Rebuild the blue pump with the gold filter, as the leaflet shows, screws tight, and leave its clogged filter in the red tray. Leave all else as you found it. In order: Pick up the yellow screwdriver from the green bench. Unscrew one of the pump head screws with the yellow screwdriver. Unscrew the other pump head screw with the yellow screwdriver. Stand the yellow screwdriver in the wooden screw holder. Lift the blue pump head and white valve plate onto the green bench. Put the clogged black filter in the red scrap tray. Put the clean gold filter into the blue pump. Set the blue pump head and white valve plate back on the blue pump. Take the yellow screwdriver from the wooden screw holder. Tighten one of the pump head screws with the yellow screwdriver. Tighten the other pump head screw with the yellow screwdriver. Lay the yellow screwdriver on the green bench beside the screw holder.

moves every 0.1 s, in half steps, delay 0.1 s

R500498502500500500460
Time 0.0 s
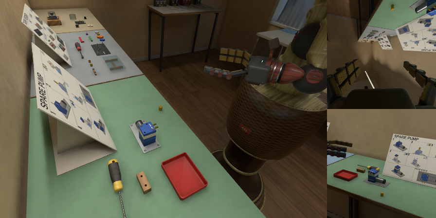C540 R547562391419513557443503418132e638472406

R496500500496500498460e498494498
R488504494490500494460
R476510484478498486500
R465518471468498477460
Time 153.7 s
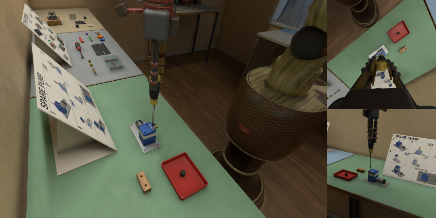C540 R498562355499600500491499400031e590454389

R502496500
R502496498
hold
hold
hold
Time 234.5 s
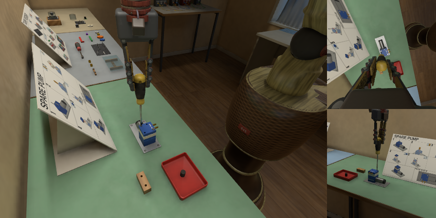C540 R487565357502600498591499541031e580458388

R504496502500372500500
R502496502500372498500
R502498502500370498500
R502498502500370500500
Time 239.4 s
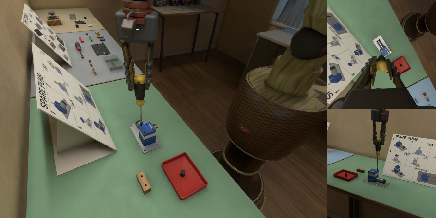C540 R487565357500600498600499493031e580458389

R504502500498494498500
R504500500498486498500
R504494500500488498500
R506486500498494500500
R510478496498498502500
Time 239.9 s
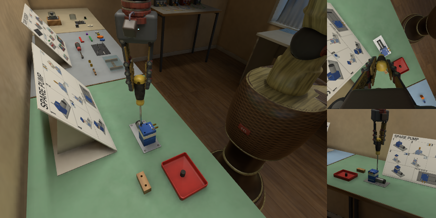C540 R487565357501600498600499500031e580458389

R516472490496498506500
R531470473492494516500
R545468455488490526500
R559470439485488536500
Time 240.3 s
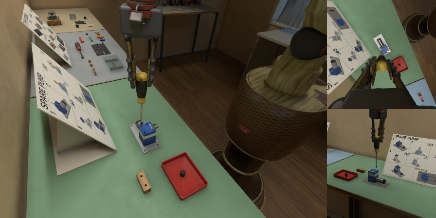C540 R491561354494600493600506503031e591452390

R565476429485488540500
R559488423485486536500
R544498419487486528500
R522510414490484516500
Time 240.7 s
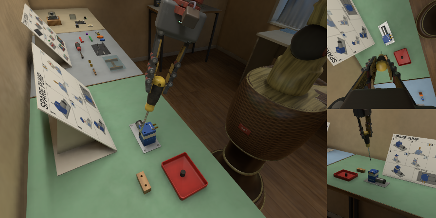C540 R503557339469594482594532510031e609447392

R504516410494484506500
R488520410496484498500
R480522414496484492500
R468528421494484482500
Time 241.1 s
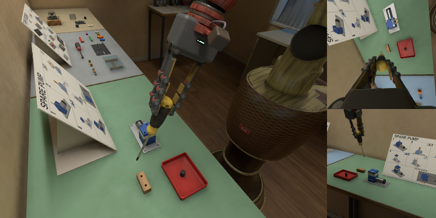C540 R503561321469592476591536518031e603450385

R453534427493482474500
R439542433491482468500
R433548435491484466500
R435552437491484464500
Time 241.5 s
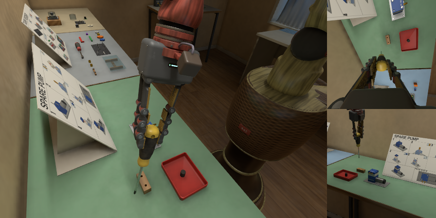C540 R494569306490595470594519528031e581463374

R441554441491484468500
R455544455490488476500
R471528471492492484500
R488510490
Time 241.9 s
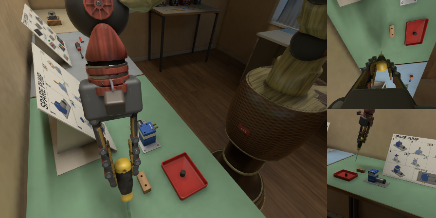C540 R482579294513593466593501537031e562482366

Re482552494
R502496504500500500500
hold
hold
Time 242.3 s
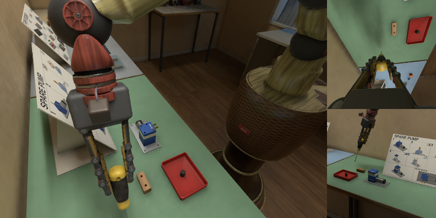C540 R482580293515592465592500538031e560484365

hold
hold
hold
Re498536500
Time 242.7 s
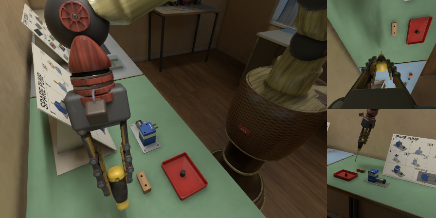C540 R481580293515593465592499538031e560484365

R502494504
hold
hold
hold
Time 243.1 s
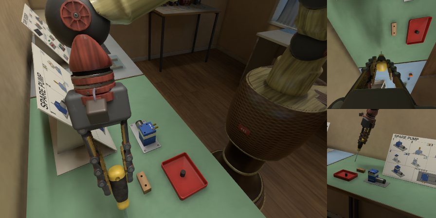C540 R481580293515593465592499538031e560484365

R498516510494500498505
R496536516488500496500
R496544520488500496500
R494530518492502498500
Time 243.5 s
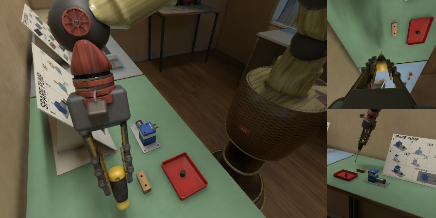C540 R481585295517590461592499538031e558487367

R494520524500500500500
R491520534506500502500
R487526544512500504500
R485534548516500504500
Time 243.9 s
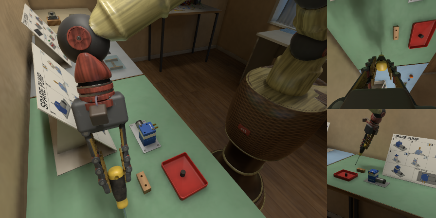C540 R478590300516590460593500538032e556488369

R485540548518498504500
R485546546518498506500
R487550542518500506500
R489552540518500506500
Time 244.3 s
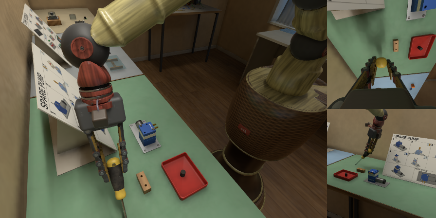C540 R474598309512594470593500538032e554491370

R491554536518500506500
R491556532518498506500
R493554526516498506500
R496552522516498506500
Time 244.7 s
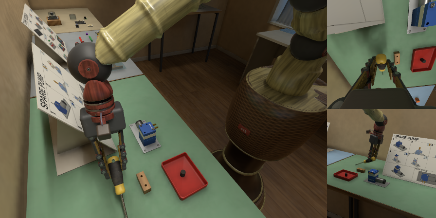C540 R472609316509598480593499538032e552496368

R498550516514500508500
R498546512514500508500
R498538508512500506500
R498530506510502504500
